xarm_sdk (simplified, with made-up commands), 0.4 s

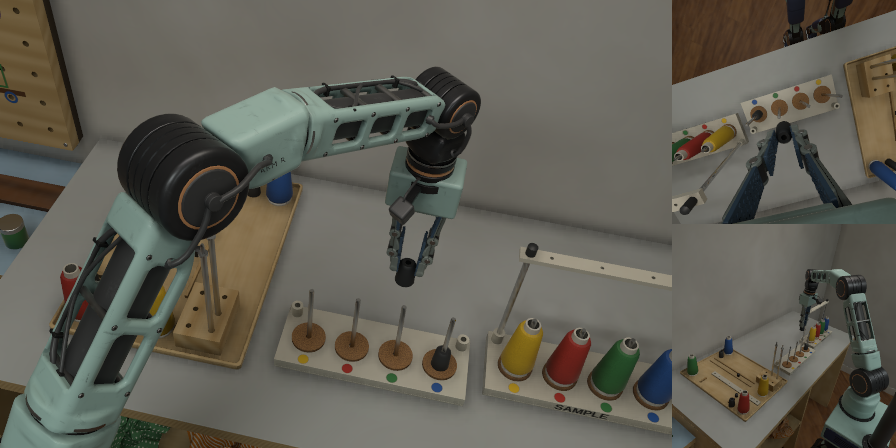R 494 -323 252, -1 1 -100, 4 100 1, 25. Base. Camera -209 -309 1028, 69 10 -72, 20 -98 6
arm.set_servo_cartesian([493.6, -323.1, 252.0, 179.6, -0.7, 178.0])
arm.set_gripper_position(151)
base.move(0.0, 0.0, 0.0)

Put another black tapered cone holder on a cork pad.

arm.set_servo_cartesian([491.9, -334.8, 235.7, 180.0, -0.6, 177.9])
arm.set_gripper_position(4)
base.move(0.1, 0.0, 0.0)
